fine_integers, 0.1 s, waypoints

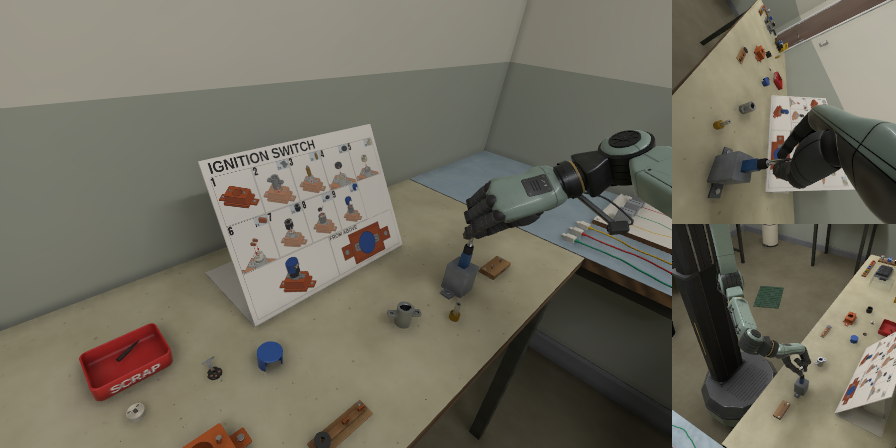R 583 -153 143, 54 -4 -84, 33 93 18, 0, tips 20 44 149, 22 69 150, 8 53 84, -13 50 74. Base. Camera 320 458 508, 63 -58 -52, -65 -76 7
58291,-15269,14336,5064,25179,986,0,1952,4401,14851,2220,6950,14999,833,5250,8373,-1338,4953,7396,0,0,0

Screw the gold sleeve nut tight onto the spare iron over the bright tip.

58298,-15283,15295,4977,25184,1003,612,1952,3703,14851,2070,7647,14999,824,5243,8457,-1340,4870,7464,24,1,0
